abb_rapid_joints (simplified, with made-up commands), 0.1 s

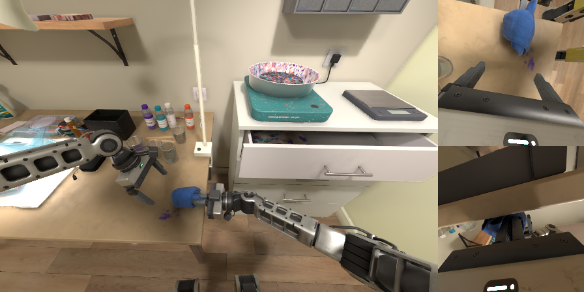R joints 20 23 -60 81 -46 32 -110, 374 83 771, 16 98 -11, -99 16 1, 7. L joints 66 57 -84 105 91 -67 -56, 401 189 828, -6 -36 -93, -99 16 0, 105. Torso joints 398. Base. Camera 122 -5 1275, 72 -5 -69, -7 -100 0
T_ROB_R: MoveAbsJ [19.9,22.6,-60.0,80.9,-45.6,32.2,-110.4], v10, fine, tool0;
T_ROB_R: g_MoveTo 7.1;
T_ROB_L: MoveAbsJ [65.6,57.3,-83.8,105.0,91.2,-66.9,-56.1], v10, fine, tool0;
T_ROB_L: g_MoveTo 105.1;
Set_torso [397.8];
Set_base [0.0,0.0,0.0];

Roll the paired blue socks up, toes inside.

T_ROB_R: MoveAbsJ [19.8,22.6,-59.9,80.9,-45.6,32.3,-110.5], v10, fine, tool0;
T_ROB_R: g_MoveTo 6.4;
T_ROB_L: MoveAbsJ [68.2,49.3,-88.1,109.3,78.6,-72.8,-39.8], v400, fine, tool0;
T_ROB_L: g_MoveTo 108.1;
